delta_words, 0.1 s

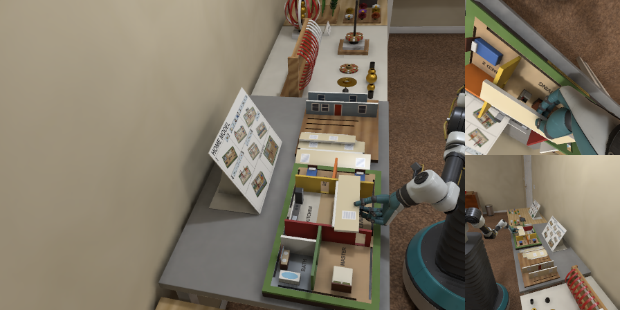R 281 971 898, -95 13 27, 12 99 -4, 3, tips 15 37 124, 23 55 125, 6 55 124, -10 40 60, -21 39 55. Base. Camera 1078, -7 62 78, 99 12 0

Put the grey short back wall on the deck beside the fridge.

R right 0 close 3t503521492i498489495m499490495r500500500l501500501 B500500500
